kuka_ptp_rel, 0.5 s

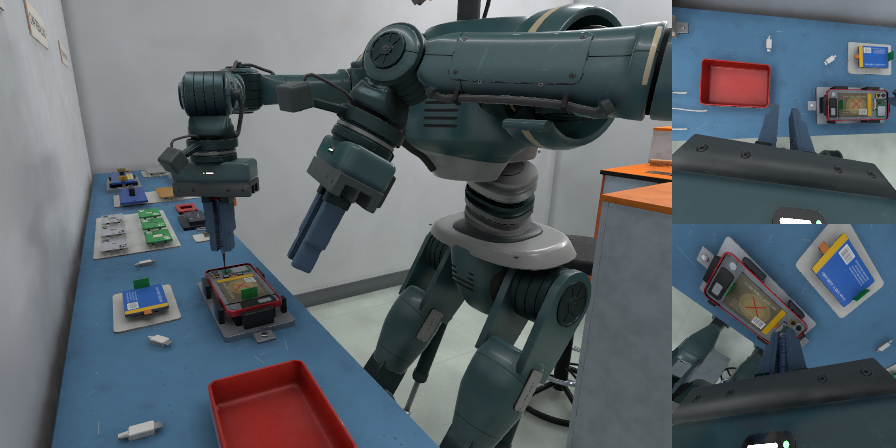R joints 91 13 -92 85 -89 88 -165, 472 -4 86, 0 0 -100, 83 -55 0, 9. L joints 84 69 -81 131 -112 75 53, 437 232 135, 49 -11 -87, -20 -98 1, 16. Torso joints 378. Base. Camera 592 629 290, -42 -86 -28, -90 44 -2

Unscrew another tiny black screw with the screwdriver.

R: PTP_REL {A1 -0.12, A2 0.02, A3 -0.07, A4 0.00, A5 -0.11, A6 -0.11, A7 -0.01}
R: GRIP(0.0)
